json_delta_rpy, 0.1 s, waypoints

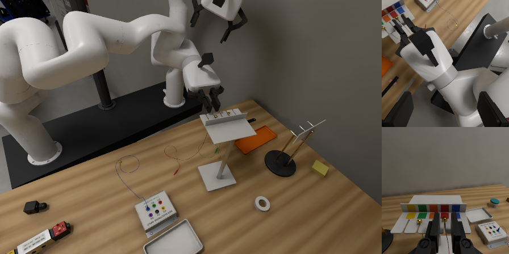R 490 155 265, 94 -31 -14, -32 -95 0, 17. L 357 232 409, -5 -39 -92, -80 -54 28, 89. Camera 790 -192 634, -50 47 -73, 61 79 9

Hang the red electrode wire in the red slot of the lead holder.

{"right": {"position": {"x": -19.5, "y": 1.9, "z": 2.2}, "rotation": {"roll": -0.1, "pitch": 0.5, "yaw": 0.4}, "grip": 0.40}, "left": {"position": {"x": -0.2, "y": 0.0, "z": 0.1}}}
